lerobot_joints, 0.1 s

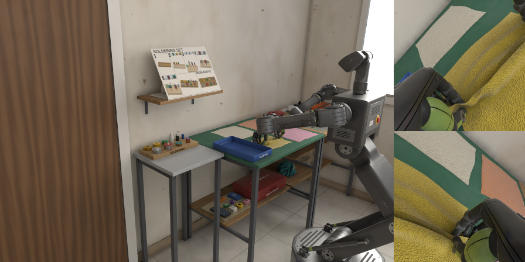R joints 91 29 -113 106 -136 72 -78, 515 -104 13, 2 0 -100, 98 -18 2, 5, tips 16 44 119, 21 56 124, 4 71 123, -12 66 122, -28 88 110. L joints 76 38 -94 106 41 -61 65, 516 95 14, 2 0 -100, -96 27 -2, 1, tips 14 -42 120, 16 -55 124, 4 -61 122, -13 -58 122, -28 -59 109. Torso joints 363. Base. Camera -539 1677 711, 68 -66 -31, -69 -72 0
{"right_j1.pos": 90.8, "right_j2.pos": 29.4, "right_j3.pos": -112.8, "right_j4.pos": 105.8, "right_j5.pos": -136.3, "right_j6.pos": 71.7, "right_j7.pos": -78.1, "right_grip.pos": 5, "right_thumb_x.pos": 16.3, "right_thumb_y.pos": 43.9, "right_thumb_z.pos": 118.5, "right_index_x.pos": 20.7, "right_index_y.pos": 56.2, "right_index_z.pos": 123.5, "right_middle_x.pos": 4.5, "right_middle_y.pos": 70.8, "right_middle_z.pos": 122.9, "right_ring_x.pos": -12.4, "right_ring_y.pos": 66.0, "right_ring_z.pos": 121.7, "right_little_x.pos": -28.0, "right_little_y.pos": 87.7, "right_little_z.pos": 109.7, "left_j1.pos": 76.3, "left_j2.pos": 38.4, "left_j3.pos": -94.0, "left_j4.pos": 106.2, "left_j5.pos": 41.1, "left_j6.pos": -61.2, "left_j7.pos": 65.2, "left_grip.pos": 1, "left_thumb_x.pos": 14.0, "left_thumb_y.pos": -42.0, "left_thumb_z.pos": 120.1, "left_index_x.pos": 16.2, "left_index_y.pos": -55.3, "left_index_z.pos": 124.4, "left_middle_x.pos": 4.3, "left_middle_y.pos": -60.9, "left_middle_z.pos": 122.2, "left_ring_x.pos": -12.7, "left_ring_y.pos": -57.8, "left_ring_z.pos": 121.8, "left_little_x.pos": -28.0, "left_little_y.pos": -59.3, "left_little_z.pos": 109.4, "t1.pos": 362.6, "forward.pos": 0.0, "left.pos": 0.0, "turn_left.pos": 0.0}

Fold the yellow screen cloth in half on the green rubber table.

{"right_j1.pos": 90.5, "right_j2.pos": 29.3, "right_j3.pos": -113.0, "right_j4.pos": 105.6, "right_j5.pos": -136.2, "right_j6.pos": 71.5, "right_j7.pos": -78.1, "right_grip.pos": 0, "right_thumb_x.pos": 18.3, "right_thumb_y.pos": 59.9, "right_thumb_z.pos": 111.5, "right_index_x.pos": 19.7, "right_index_y.pos": 38.2, "right_index_z.pos": 117.5, "right_middle_x.pos": 4.5, "right_middle_y.pos": 64.8, "right_middle_z.pos": 122.9, "right_ring_x.pos": -12.4, "right_ring_y.pos": 60.0, "right_ring_z.pos": 121.7, "right_little_x.pos": -27.9, "right_little_y.pos": 87.9, "right_little_z.pos": 109.9, "left_j1.pos": 76.0, "left_j2.pos": 38.4, "left_j3.pos": -94.3, "left_j4.pos": 105.7, "left_j5.pos": 41.1, "left_j6.pos": -61.4, "left_j7.pos": 65.2, "left_grip.pos": 0, "left_thumb_x.pos": 19.0, "left_thumb_y.pos": -64.0, "left_thumb_z.pos": 110.1, "left_index_x.pos": 19.2, "left_index_y.pos": -33.3, "left_index_z.pos": 116.4, "left_middle_x.pos": 4.3, "left_middle_y.pos": -56.9, "left_middle_z.pos": 122.2, "left_ring_x.pos": -12.7, "left_ring_y.pos": -53.8, "left_ring_z.pos": 121.8, "left_little_x.pos": -27.0, "left_little_y.pos": -56.3, "left_little_z.pos": 109.4, "t1.pos": 362.4, "forward.pos": -0.1, "left.pos": 0.0, "turn_left.pos": 0.0}
